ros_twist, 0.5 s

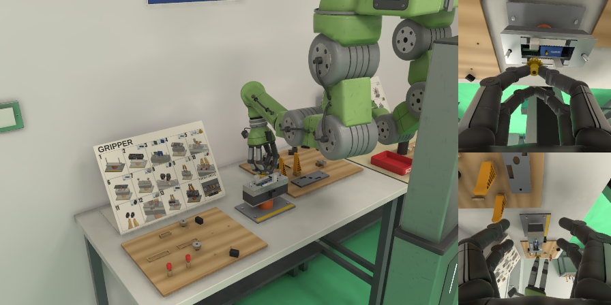R 417 -206 190, 6 45 -89, -99 13 0, 71, tips 18 -44 146, 18 44 146, -18 44 146, -18 -43 146. L 426 42 166, -26 3 -97, -11 -99 -1, 7, tips 18 11 146, 18 -13 146, -18 -5 145, -18 5 145. Base. Camera -383 977 762, 67 -63 -40, -69 -72 -2

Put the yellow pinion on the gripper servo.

right_twist: {linear: {x: 0.000, y: 0.000, z: 0.000}, angular: {x: 0.00, y: 0.00, z: 0.00}}
right_gripper: {position: 0.072}
right_thumb: {thumb_x: 0.000, thumb_y: 0.000, thumb_z: 0.000}
right_index: {index_x: 0.000, index_y: 0.000, index_z: 0.000}
right_middle: {middle_x: 0.000, middle_y: 0.000, middle_z: 0.000}
right_ring: {ring_x: 0.000, ring_y: 0.000, ring_z: 0.000}
left_twist: {linear: {x: 0.003, y: -0.026, z: -0.033}, angular: {x: -0.01, y: 0.01, z: -0.04}}
left_gripper: {position: 0.000}
left_thumb: {thumb_x: 0.000, thumb_y: 0.000, thumb_z: 0.000}
left_index: {index_x: 0.000, index_y: 0.000, index_z: 0.000}
left_middle: {middle_x: 0.000, middle_y: 0.000, middle_z: 0.000}
left_ring: {ring_x: 0.000, ring_y: 0.000, ring_z: 0.000}
cmd_vel: {linear: {x: 0.000, y: 0.000}, angular: {z: 0.000}}
